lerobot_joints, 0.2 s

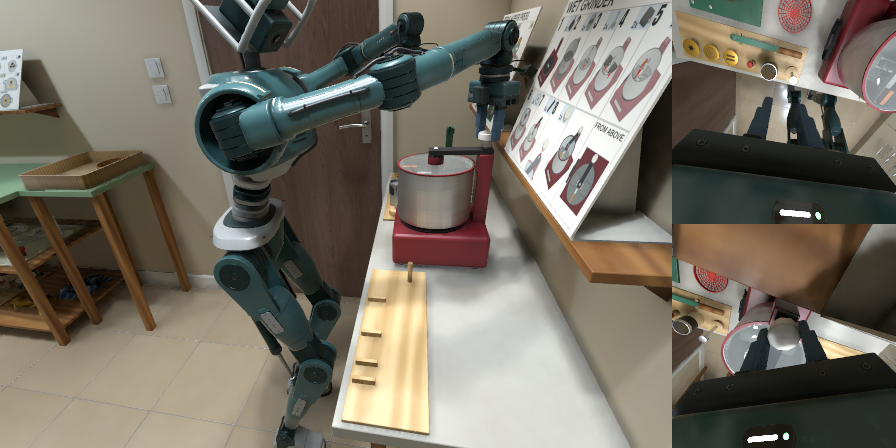R joints 102 -1 -88 40 -84 101 -165, 587 -24 330, 0 0 -100, 45 -89 0, 40. L joints 113 52 -88 103 -71 107 -133, 421 246 375, -2 1 -100, -12 -99 -1, 32. Torso joints 437. Base. Camera 306 -905 551, -11 88 -45, 99 8 -7
{"right_j1.pos": 102.3, "right_j2.pos": -1.0, "right_j3.pos": -87.5, "right_j4.pos": 39.7, "right_j5.pos": -84.0, "right_j6.pos": 100.8, "right_j7.pos": -165.3, "right_grip.pos": 36, "left_j1.pos": 112.9, "left_j2.pos": 52.5, "left_j3.pos": -87.8, "left_j4.pos": 103.0, "left_j5.pos": -70.7, "left_j6.pos": 107.2, "left_j7.pos": -133.2, "left_grip.pos": 29, "t1.pos": 436.8, "forward.pos": 0.0, "left.pos": 0.0, "turn_left.pos": 0.0}

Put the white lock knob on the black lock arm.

{"right_j1.pos": 102.4, "right_j2.pos": -1.1, "right_j3.pos": -87.8, "right_j4.pos": 39.2, "right_j5.pos": -83.3, "right_j6.pos": 100.9, "right_j7.pos": -141.1, "right_grip.pos": 33, "left_j1.pos": 113.0, "left_j2.pos": 52.5, "left_j3.pos": -87.8, "left_j4.pos": 103.0, "left_j5.pos": -70.7, "left_j6.pos": 107.3, "left_j7.pos": -133.2, "left_grip.pos": 29, "t1.pos": 436.8, "forward.pos": -0.1, "left.pos": -0.2, "turn_left.pos": 0.0}
